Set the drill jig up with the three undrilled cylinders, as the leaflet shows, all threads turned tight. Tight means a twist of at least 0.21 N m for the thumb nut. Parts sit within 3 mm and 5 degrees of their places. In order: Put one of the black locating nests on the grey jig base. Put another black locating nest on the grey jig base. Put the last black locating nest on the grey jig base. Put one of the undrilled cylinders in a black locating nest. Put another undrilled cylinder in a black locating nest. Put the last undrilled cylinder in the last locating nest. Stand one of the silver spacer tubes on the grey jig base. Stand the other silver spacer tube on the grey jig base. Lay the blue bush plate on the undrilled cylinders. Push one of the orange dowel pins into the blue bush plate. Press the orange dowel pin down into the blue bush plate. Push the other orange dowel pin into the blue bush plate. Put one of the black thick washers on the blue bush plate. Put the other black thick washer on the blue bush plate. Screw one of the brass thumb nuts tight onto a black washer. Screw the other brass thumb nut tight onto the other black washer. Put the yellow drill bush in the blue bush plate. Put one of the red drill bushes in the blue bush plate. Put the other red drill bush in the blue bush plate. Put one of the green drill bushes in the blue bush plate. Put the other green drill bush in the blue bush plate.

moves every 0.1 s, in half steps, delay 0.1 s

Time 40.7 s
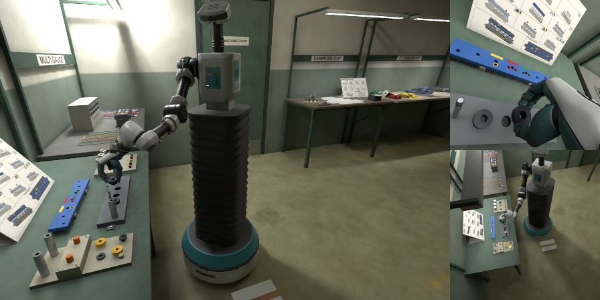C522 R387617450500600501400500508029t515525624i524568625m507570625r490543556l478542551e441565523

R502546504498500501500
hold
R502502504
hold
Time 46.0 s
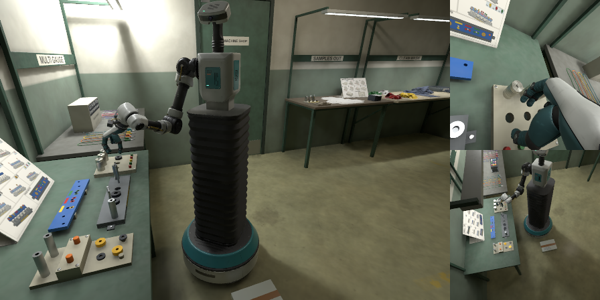C522 R362609512500600500403500525049t515515624i523579625m506579625r490540566l478539559e423591570

R459520607500508500500
R459524607503508501500
R463532594503508501500
R470540579500506500500
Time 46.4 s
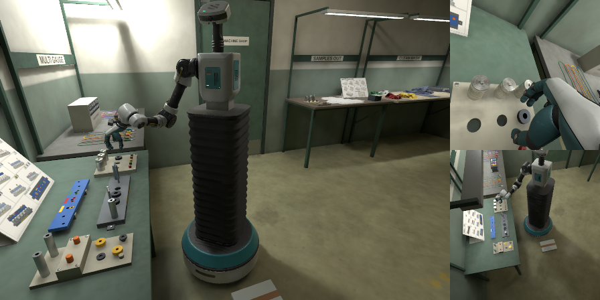C522 R354613531500600499405500530049t515515624i523579625m506579625r490540566l478539559e409587597

R483546546500504500500
R495542518
R502528499
hold
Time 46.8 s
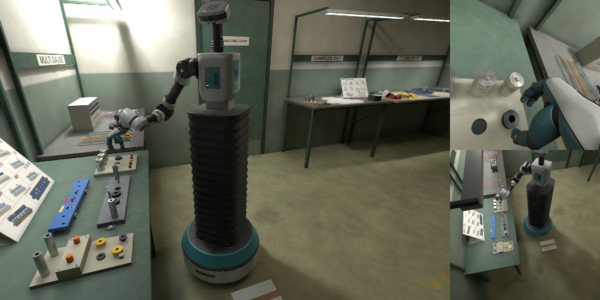C522 R349621544500600500406500533049t515515624i523579625m506579625r490540566l478539559e405581610

R501500497
hold
hold
hold
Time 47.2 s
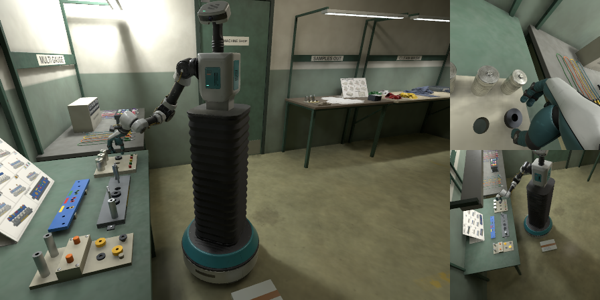C522 R349624544500600500406500533049t515515624i523579625m506579625r490540566l478539559e406582610

hold
R502496495
hold
hold
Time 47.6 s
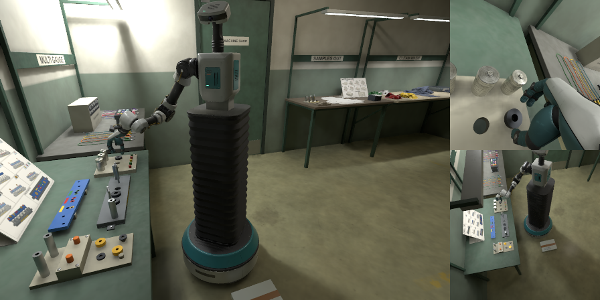C522 R349624544500600500406500533049t515515624i523579625m506579625r490540566l478539559e406582609

hold
R502510499
R502522499
R502528499
R502526499
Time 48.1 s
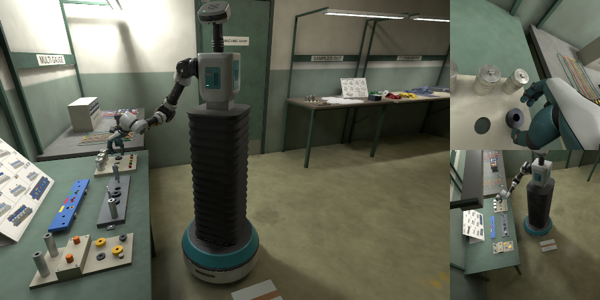C522 R349626544500600500406500533049t515515624i523579625m506579625r490540566l478539559e407583609

R502520499
R502516499
hold
hold
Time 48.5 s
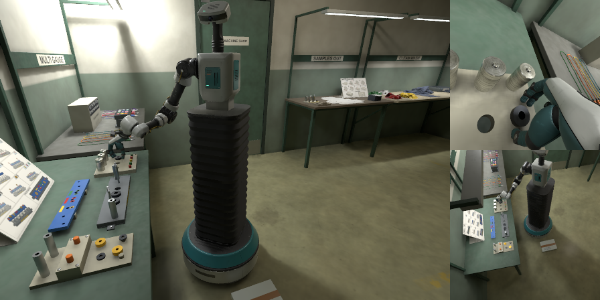C522 R349631544500600500406500533049t515515624i523579625m506579625r490540566l478539559e410585608

hold
R502498499t500505500i500495500m500496500
hold
Rm500496500
Rt500504500i500501500m500496500
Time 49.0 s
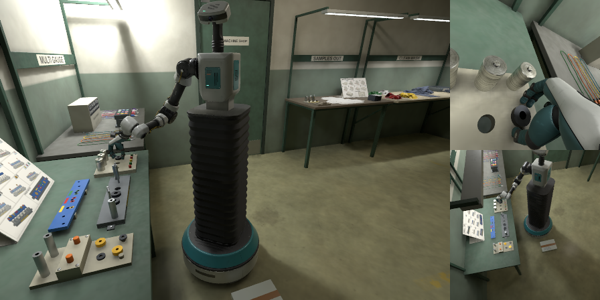C522 R349631544500600500406500533043t515518624i523575625m506576625r490540566l478539559e410585608

Rm500496500
Rt500503500m500496500
Rt500504500m500496500
Rm500496500
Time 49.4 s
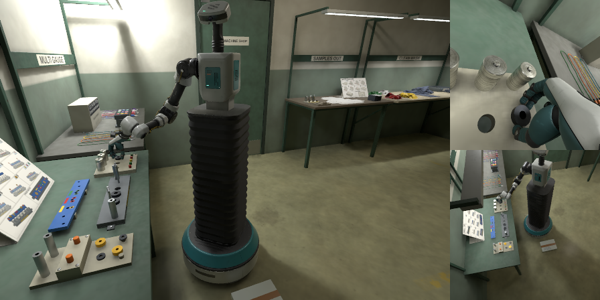C522 R349631544500600500406500533037t515521624i523576625m506571625r490540566l478539559e410585608

Rt500499500m500501500
Rt501512497i500494499m500495498r500500499l501500499
Rt502525493i499487498m499488496r500500497l501500497
Rt503534488i499484496m499483493
R502486499t502531489i499488497r500500497l501500497
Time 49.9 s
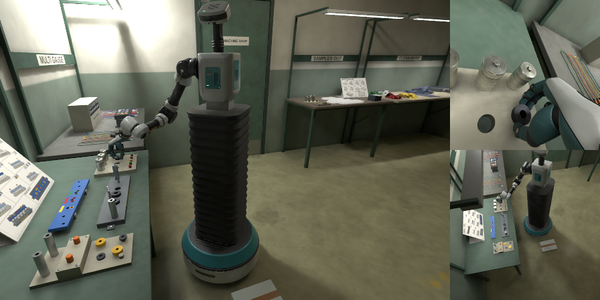C522 R349631544500600500406500533030t516525623i523571625m506570625r490540564l479539557e410585608

R502466499t502531489i498486497m500481493r500500497
R504442494500496500500l500501498
R507426488500488500500t502531488r500500497l500500498
R514422469500478500500
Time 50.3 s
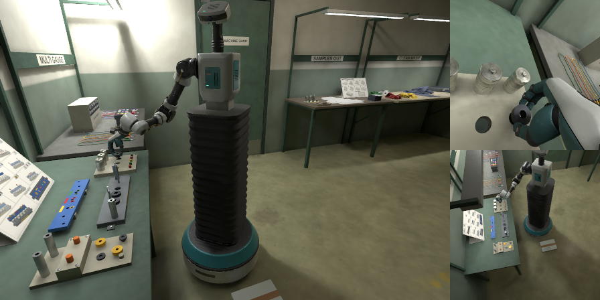C522 R349624544500600500405500532029t516525624i523570625m506570625r490540561l479540554e407583609

R525434446500468500500t502532488r500501497l500501498
R534452423500462500500
R538464414500460500500
R538468410500462500500r499501499l500501499
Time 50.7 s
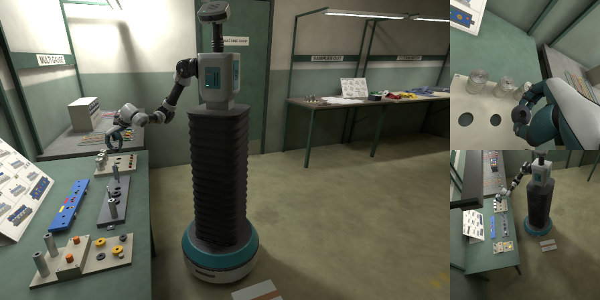C522 R353613533500600500401500510029t516525624i523570625m506570625r490541557l479541552e406584605

R538472410500460500500
R539474412500460500500
R538476414500460500500r500501499
R539474412498460501500
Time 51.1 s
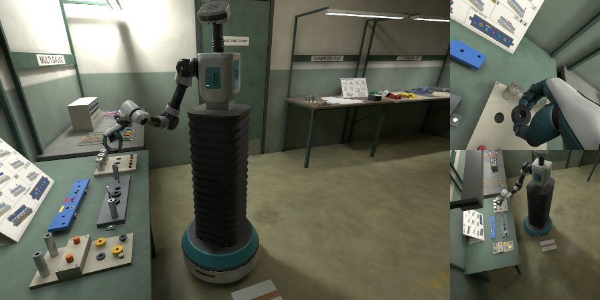C522 R361608515500600501401500483029t516525624i523570625m506570625r490542557l478541551e415590589

R537474413498462501500
R540474409500460500500
R539474412500460500500
R539474412500460500500
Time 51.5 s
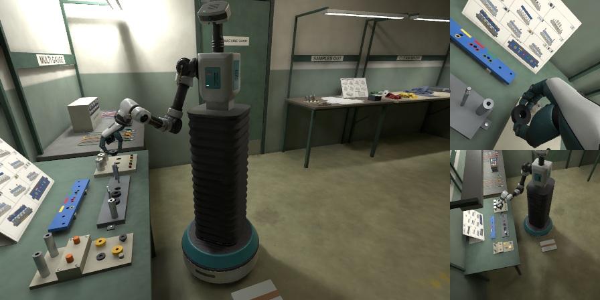C522 R368604498500600501409500458029t516525624i523570625m506570625r490542556l478541551e423592573

R538474414498462501500
R540476414498460501500
R540482414500460500500
R540496414500460500500t501532488r500501499
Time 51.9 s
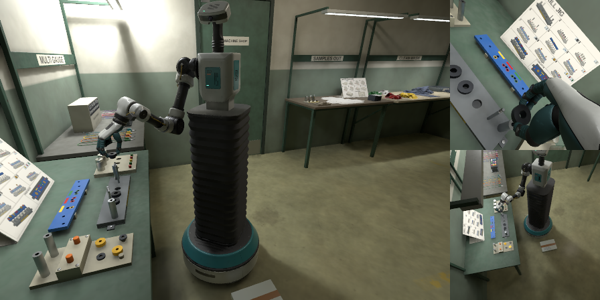C522 R375600480500600500424500435029t516525624i523570625m506570625r490542556l478541551e429589558

R537514417499462498500
R532540433497460499500
R522566458498460501500
R512586483498468501500
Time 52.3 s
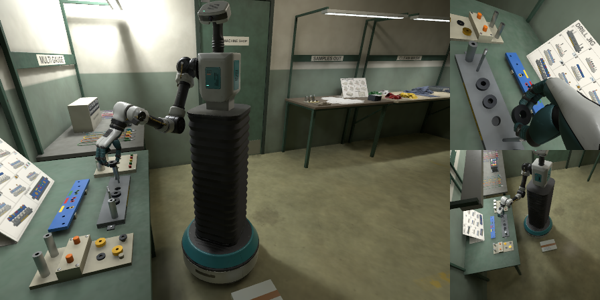C522 R382605465500600501445501417029t515526624i523570625m506570625r490543556l478541551e432585549

R505592496
R503584501499494498500
R504568503
R502542504
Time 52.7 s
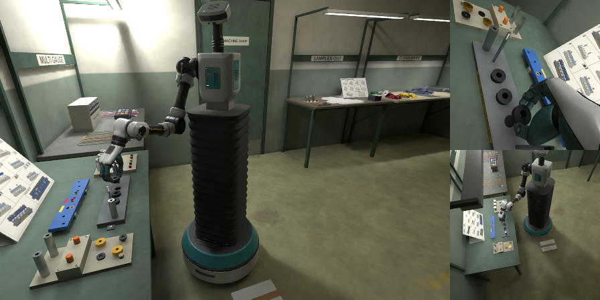C522 R382622463501600501455501411029t514526624i523570625m506570625r490543556l478541551e432587552

hold
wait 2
R503496501
hold
R504500503
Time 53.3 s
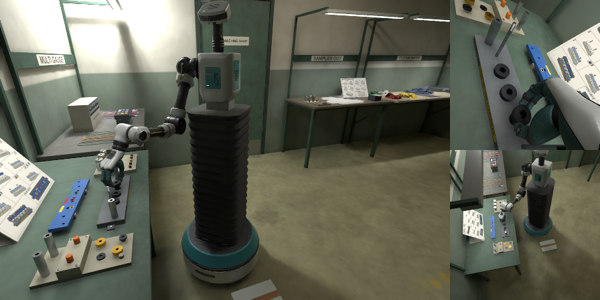C522 R382626464501600500455501411029t514526624i523570625m506570625r490543556l478541551e432588553

R504504505
R504508505
R504506503
R502506504
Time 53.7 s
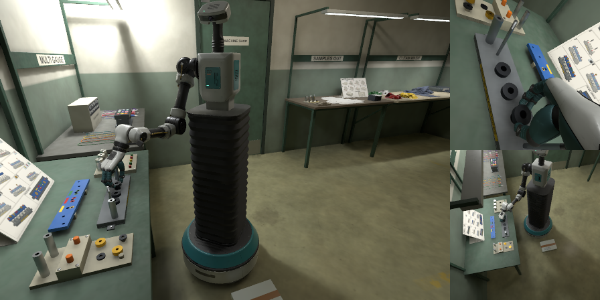C522 R383628464501600500454501411029t514526624i523570625m506570625r490543556l478541551e433588554

R501506502
R503506501
R503506501
R504508503
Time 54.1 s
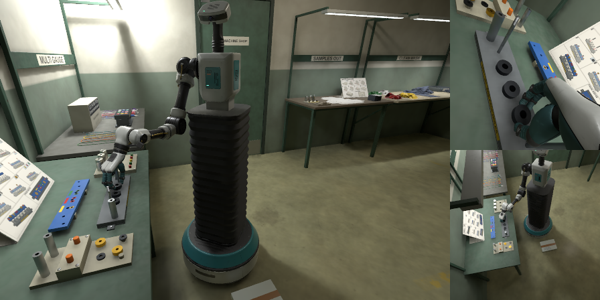C522 R382629464501600500454501411029t514526624i523570625m506570625r490543556l478541551e433588554

R504508503
R503504501
hold
hold
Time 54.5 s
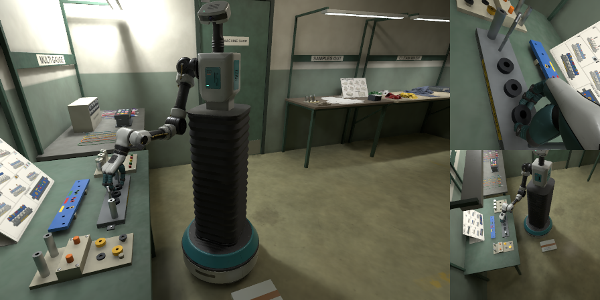C522 R383631464500600500454500411029t514526624i523570625m506570625r490543556l478541551e433588554

Rt502526492i499489497m500484494
Rt501510498i500496499m500494498
Rt500499500i500501500m500501500
Rt500498500i500503500m500503500
Rt500496500i499505500m500505500
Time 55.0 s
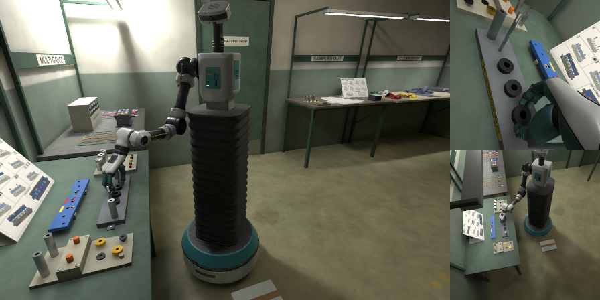C522 R383631464500600500454500411033t514523624i524571625m506571625r490543556l478541551e433588554

Rt500490500i500510500m500509500r500499502l501498502
Rt501489500i500507500m500509500r500498506l501498505
Rt501491500i501505500m501507500r500499504l500498505
R503496501t501497500m501505500r500499502
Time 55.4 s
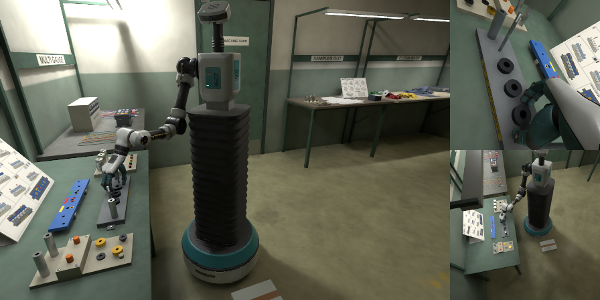C522 R383631464500600500454500411051t515514624i523579625m506580625r490541560l479539555e433588554

R503480501t500501501i500502501m501503501r500498504l500500502
R503456501t500503500i500501501
R502422499i500497500m500497500l501500502
R501398502m499495500r500500502
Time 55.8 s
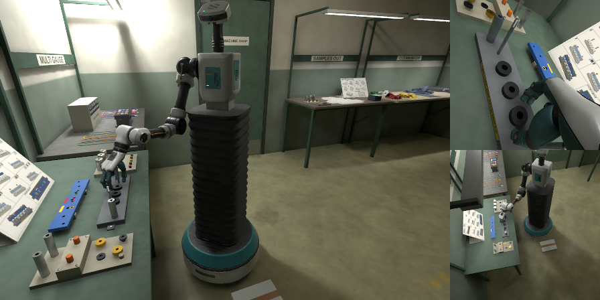C522 R383627464501600500454501411053t515514624i524581626m507583625r490539564l478539557e433588554

R496382506499502503500l500500502
R488382517500504500500r500501501
R467406541500506500500r500501501l500500501
R440436565500506500500
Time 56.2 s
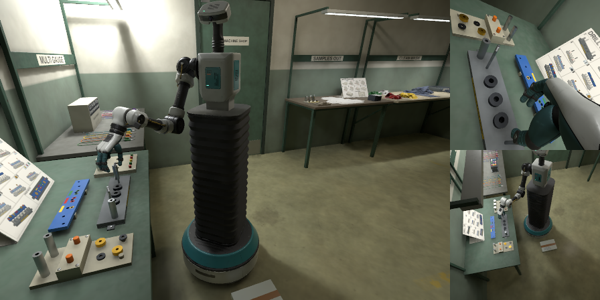C522 R381605466500600500453500412048t515515624i524578625m506578625r490540566l478539559e430586551

R424472586500506500500
R420496591502506499500
R421512590502506499500
R422516587500506500500
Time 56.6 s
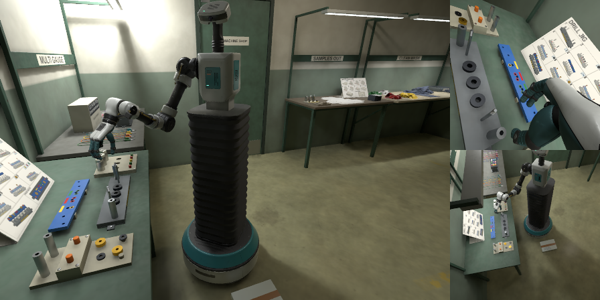C522 R366601482500600500449500414048t515515624i524578625m506578625r490540566l478539560e415586564

R423518589500506500500
R421518590500506500500
R424520586500506500500
R432522576500506500500
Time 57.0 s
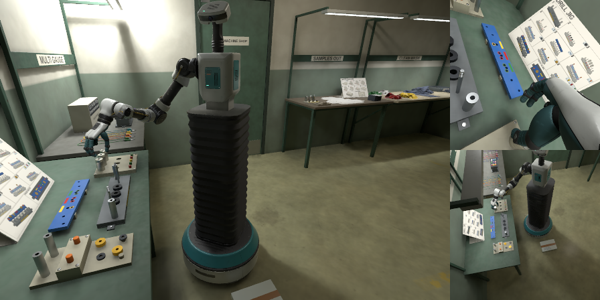C522 R350605500500600500446500416048t515515624i524578625m506578625r490540566l478539560e398580587

R453530554
R476534528
R494528510500502500500
hold
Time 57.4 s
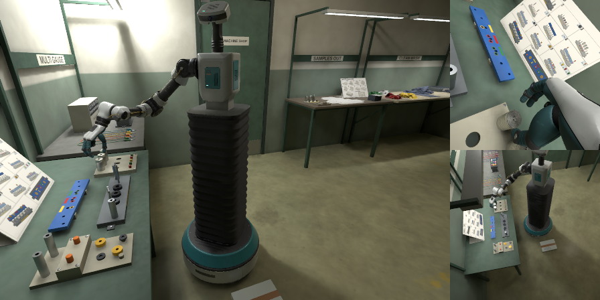C522 R341612509501600500444500417048t515515624i524578625m506578625r490540566l478539560e390572601

hold
hold
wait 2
R504512498
R504528498
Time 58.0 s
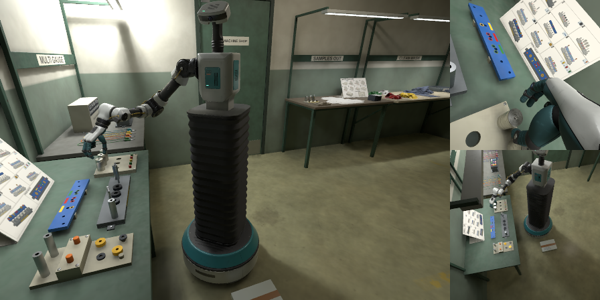C522 R341613509500600500443500418048t515515624i524578625m506578625r490540566l478539560e391572601

R504538498
R501534497
R502526499
R502518499
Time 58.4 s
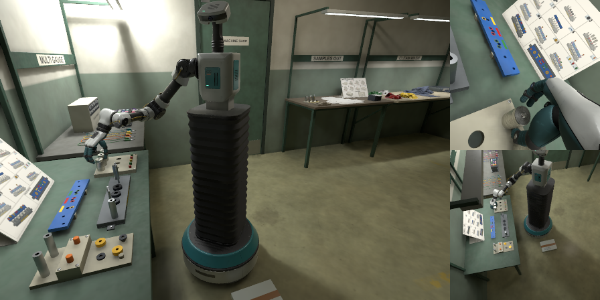C522 R341620509501600500443501418048t515515624i524578625m506578625r490540566l478539560e394576599

R503510501
hold
hold
R502496499
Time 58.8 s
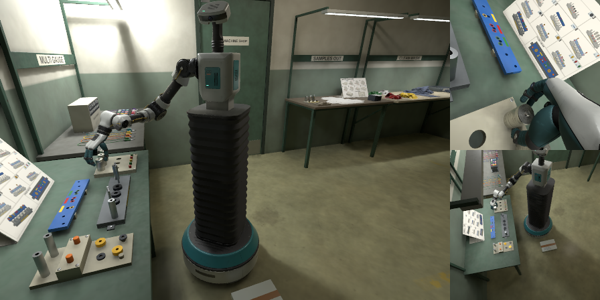C522 R341622509500600500443500418048t515515624i524578625m506578625r490540566l478539560e395577599

hold
Rt500505500i500495500m500495500
hold
Ri500495500m500495500
Rt500504500i500495500m500495500
Ri500495500m500495500
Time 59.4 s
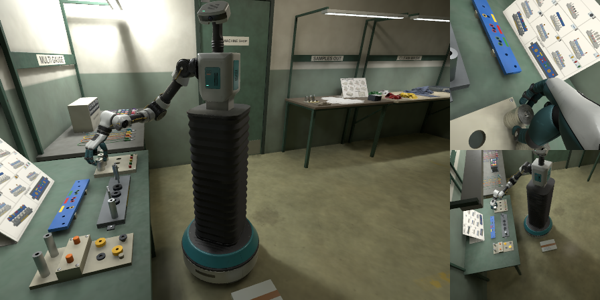C522 R341622509500600500443500418039t515520624i524573625m506573625r490540566l478539560e395577598

Rt500503500i500495500m500495500
Rt500503500i500495500m500495500
Rt500499500i500498500m500498500
Rt501512498i499495499m500495498r500500499l500500499
Rt502526493i498489497m500489495r500500497l501500497
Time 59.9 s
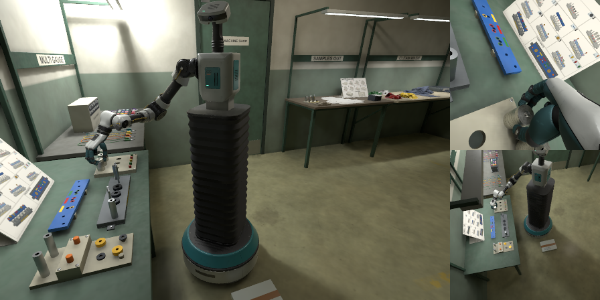C522 R341622509500600500443500418031t515521624i524567626m506567626r490540566l478539560e395577598

Rt503535487i498484494m500485493
Rr500500497l501501497
R502484499t503534487i497482494m499483493r500500497l501501497
R502464499m499482493r500500497
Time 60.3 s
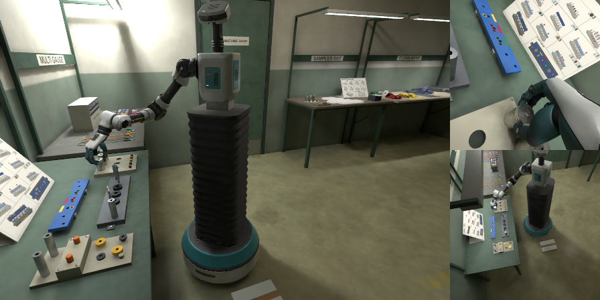C522 R341622509500600500443500418027t516525624i524567625m507567625r490540562l479540556e395577599

R508442489r500500497l500500498
R522430472
R541436447r500501497l500500498
R559456420
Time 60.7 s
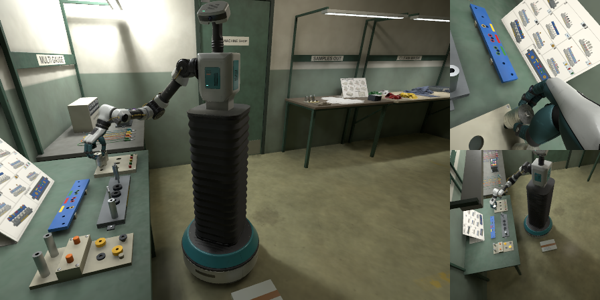C522 R343612506500600500443500418027t515525624i523567625m506567625r491540559l479540553e393575598

R569476404
R572486398r499501499l500501499
R571488399
R571488400
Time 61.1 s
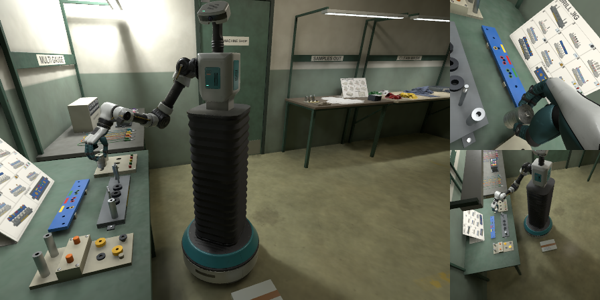C522 R355608490500600500443500418027t515525624i523567625m506567625r490541557l479540552e405584576

R571486400r500501499l500501499
R571488403
R572488402
R572488402
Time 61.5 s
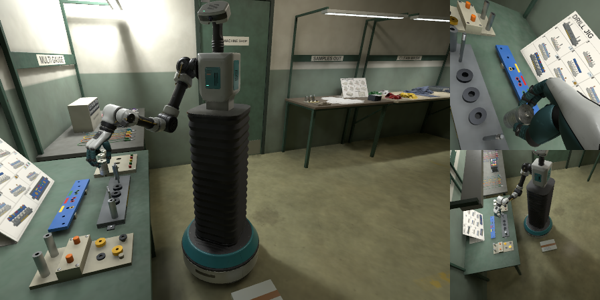C522 R370606467501600501443501418027t515525624i523567625m506567625r490542556l478542551e421584554

R573488399
R571488400
R568498407
R563508416
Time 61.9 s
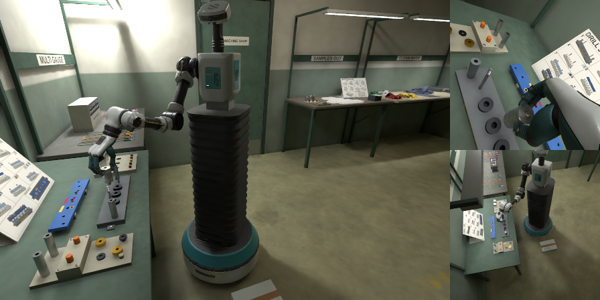C522 R382605450501600501443501418027t515525624i523567625m506567625r490542556l478542551e433577537

R548524439
R527536469
R508536494
hold
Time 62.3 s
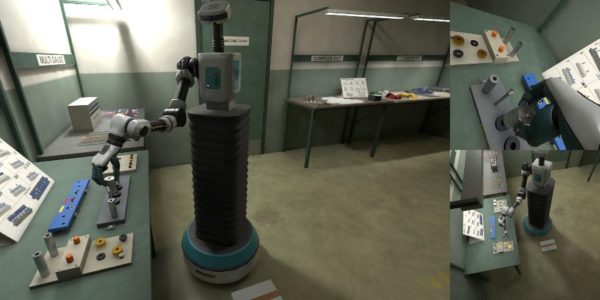C522 R391611437500600501443501418027t515525624i523567625m506567625r490542556l478542551e438571529

hold
hold
R503496501
hold
R503500501
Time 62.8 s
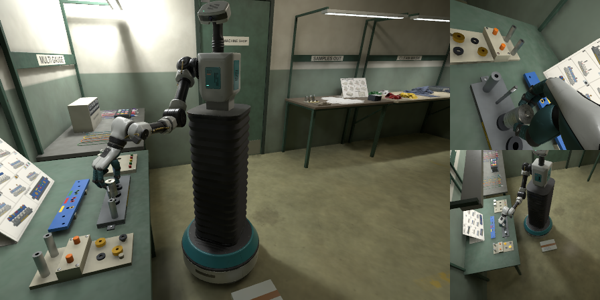C522 R391613437500600500443501418027t515525624i523567625m506567625r490542556l478542551e438571529

R501504502
R502508504
R501508502
R503506501
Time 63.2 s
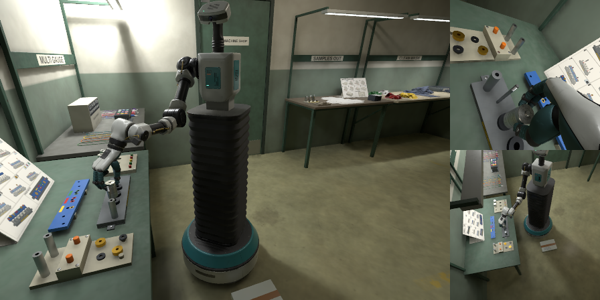C522 R391614437500600500443501418027t515525624i523567625m506567625r490542556l478542551e438571529

R503504501
R503504501
R504508503
R503508501
